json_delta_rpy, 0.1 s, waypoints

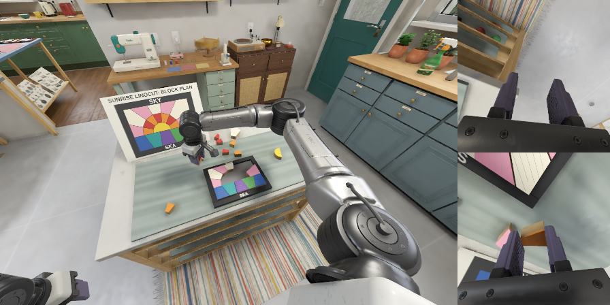R 522 -366 838, 1 0 -100, -8 100 0, 32. L 520 131 822, 0 0 -100, 35 94 1, 42. Base. Head -60 47. Camera 199 -69 1327, 34 -59 -74, -87 -50 0

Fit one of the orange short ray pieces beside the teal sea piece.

{"right": {"position": {"x": -85.6, "y": 8.5, "z": -10.0}, "rotation": {"roll": 0.1, "pitch": 0.2, "yaw": -17.8}, "grip": 0.26}, "left": {"position": {"x": -0.4, "y": -0.3, "z": -1.6}, "rotation": {"roll": -0.1, "pitch": 0.2, "yaw": -0.1}}, "base": {"forward": -0.4, "left": -0.4, "turn_left": 0.0}, "head": {"pan": 0.2, "tilt": 0.0}}
